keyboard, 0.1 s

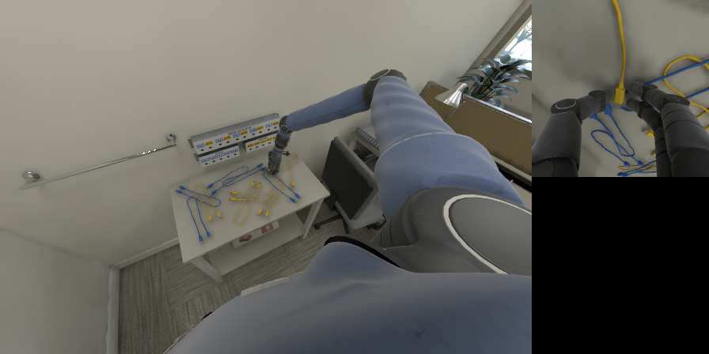R 30 884 776, -24 97 -3, 18 2 -98, 21, tips 0 -22 177, 15 21 178, -15 21 178. Base. Head -27 51. Camera 910, 0 78 63, 100 0 0

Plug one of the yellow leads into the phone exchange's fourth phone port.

> x10 thumb 0 2 0 middle 0 -2 0
